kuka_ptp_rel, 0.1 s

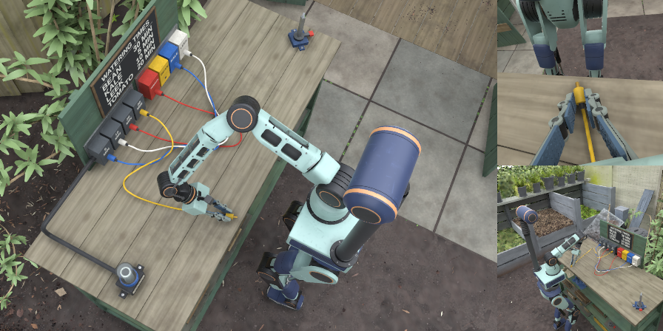R joints 7 67 43 93 148 -81 30, 338 142 26, -63 -23 -74, -35 94 0, 18. Torso joints 388. Base. Camera 65 707 1777, 15 -40 -90, -89 -46 6

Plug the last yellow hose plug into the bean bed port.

PTP_REL {A1 0.17, A2 -0.42, A3 0.18, A4 0.06, A5 0.19, A6 -0.35, A7 -0.10}
GRIP(0.0)
